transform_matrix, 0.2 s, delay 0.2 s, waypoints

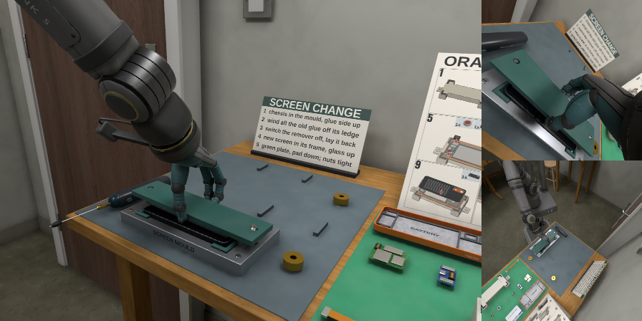R 443 -50 41, -3 -3 -100, 92 38 -4, 51, tips 13 8 104, 18 71 105, 4 71 105. Base. Camera 240 -469 286, 52 78 -34, 83 -55 2
matrix: -0.383 0.923 -0.029 0.443 0.924 0.382 -0.032 -0.050 -0.019 -0.039 -0.999 0.041; gripper: 0.051; thumb: 0.013 0.008 0.104; index: 0.018 0.071 0.105; middle: 0.004 0.071 0.105
base: 0.000 0.000 0.000

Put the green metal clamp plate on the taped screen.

matrix: -0.381 0.924 -0.033 0.444 0.925 0.380 -0.033 -0.048 -0.018 -0.043 -0.999 0.040; gripper: 0.036; thumb: 0.013 0.028 0.101; index: 0.018 0.059 0.104; middle: 0.004 0.064 0.104
